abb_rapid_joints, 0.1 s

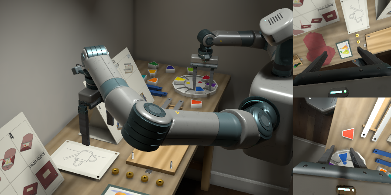R joints 76 72 -73 117 -93 95 -64, 496 -424 75, 1 0 -100, 95 32 0, 65. L joints 137 63 -121 106 113 -97 39, 515 423 278, 0 0 -100, 0 -100 0, 128. Torso joints 619. Base. Camera -204 1402 1052, 43 -77 -47, -87 -49 2
T_ROB_R: MoveAbsJ [75.9,71.8,-72.6,117.5,-92.6,95.4,-63.9], vmax, fine, tool0;
T_ROB_R: g_MoveTo 64.8;
T_ROB_L: MoveAbsJ [137.4,62.7,-120.6,105.5,112.7,-96.8,38.6], vmax, fine, tool0;
T_ROB_L: g_MoveTo 128.0;
Set_torso [619.2];
Set_base [0.0,0.0,0.0];

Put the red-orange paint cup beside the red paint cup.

T_ROB_R: MoveAbsJ [76.4,66.4,-75.6,121.1,-93.7,94.3,-59.7], vmax, fine, tool0;
T_ROB_L: MoveAbsJ [137.5,62.7,-120.6,105.5,112.8,-96.9,38.6], vmax, fine, tool0;
Set_torso [618.0];
Set_base [-0.2,0.0,0.0];
